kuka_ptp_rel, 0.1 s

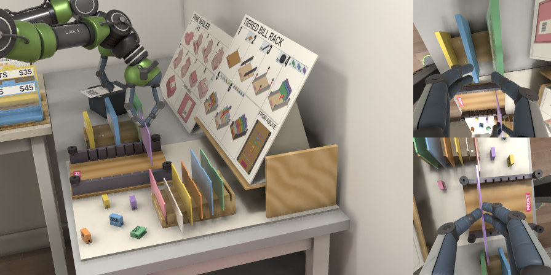R joints -35 27 57 -36 -69 -140, 572 11 142, -12 -32 -94, -99 8 10, 0, tips 0 -7 145, 12 7 146, -12 7 146. L joints 7 3 96 17 -62 154, 551 246 166, 0 -1 -100, 96 -29 0, 31, tips 0 24 145, 12 -23 146, -12 -24 147. Torso joints 805. Base. Camera 352 -1324 691, 25 88 -41, 95 -29 -5

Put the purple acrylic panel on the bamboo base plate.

R: PTP_REL {A1 0.43, A2 -0.58, A3 0.78, A4 0.61, A5 0.34, A6 0.27}
R: GRIP(0.5)
L: GRIP(30.8)
